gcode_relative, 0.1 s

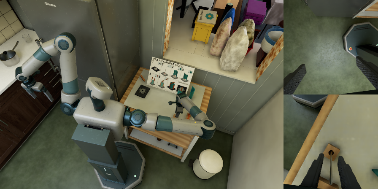R 376 -509 72, -1 0 -100, 98 18 -1, 36. L 98 477 423, 1 0 -100, 0 -100 0, 128. Base. Camera -444 -397 1445, 57 14 -81, 22 -98 -2

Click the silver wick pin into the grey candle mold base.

T1 G91 G1 X-0.4 Y0.0 Z-4.6
